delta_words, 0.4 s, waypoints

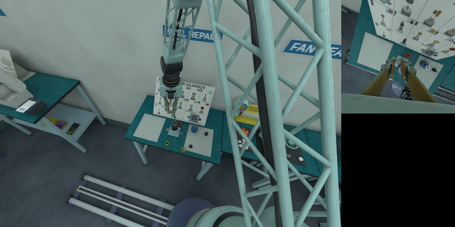R 2 681 551, 0 100 1, 100 1 -3, 20. Camera 864, 0 79 61, 100 0 0

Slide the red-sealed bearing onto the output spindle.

R right 24 up 48 near 49 tipnear 1 close 20
